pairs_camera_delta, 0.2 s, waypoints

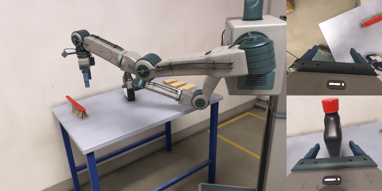R -84 -70 1653, -33 4 94, 92 -22 33, 100. L -271 -73 1210, 8 92 38, -13 -37 92, 110. Camera 680, -7 -92 -38

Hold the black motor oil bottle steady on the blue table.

R: position x=-11 y=+1 z=+32 rotation rx=-0.1 ry=+0.2 rz=+0.0 | L: position x=+1 y=+0 z=+0
